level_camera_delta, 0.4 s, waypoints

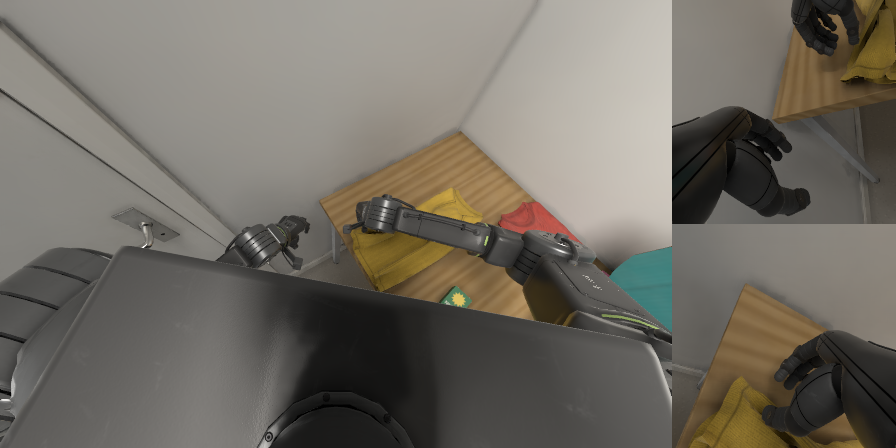R 79 620 274, 3 99 -17, -15 17 97, 25, tips 12 20 104, 18 58 105, 3 59 105, -10 59 102, -23 60 92. L -102 603 225, 0 100 0, -41 0 -91, 39, tips 13 -13 104, 18 -65 106, 3 -65 106, -11 -66 102, -23 -67 92. Base. Camera 1477, 0 91 41, 100 0 0

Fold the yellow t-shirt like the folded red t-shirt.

R492504502500500500501t500500500i500499500m500500500r500499500l500500500 L500500500500500500499t500500500i500500500m500500500l500500500 B500500500
